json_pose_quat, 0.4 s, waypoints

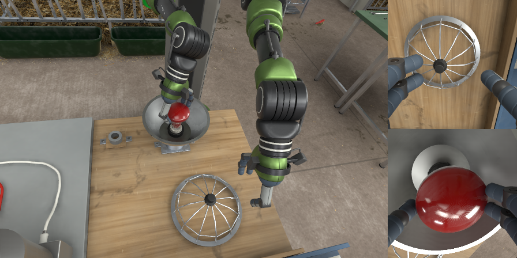R 549 134 171, -17 7 -98, -91 36 19, 72, tips 0 -46 145, 12 44 147, -12 43 147. L 750 384 213, 0 -1 -100, 92 38 0, 63, tips 0 41 145, 12 -40 147, -12 -40 147. Base. Camera 1019 250 715, -61 -7 -79, -26 96 12
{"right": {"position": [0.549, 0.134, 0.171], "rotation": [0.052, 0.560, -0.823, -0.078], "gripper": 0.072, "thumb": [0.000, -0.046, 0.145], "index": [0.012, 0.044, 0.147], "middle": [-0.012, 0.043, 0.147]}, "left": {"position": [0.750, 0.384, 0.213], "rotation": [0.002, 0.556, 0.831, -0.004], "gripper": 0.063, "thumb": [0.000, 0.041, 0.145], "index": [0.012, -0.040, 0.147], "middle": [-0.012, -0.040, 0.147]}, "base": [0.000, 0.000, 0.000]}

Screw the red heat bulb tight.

{"right": {"position": [0.547, 0.132, 0.171], "rotation": [0.008, 0.053, -0.995, -0.089], "gripper": 0.057, "thumb": [0.000, -0.036, 0.145], "index": [0.012, 0.038, 0.147], "middle": [-0.012, 0.037, 0.147]}, "left": {"gripper": 0.064}}
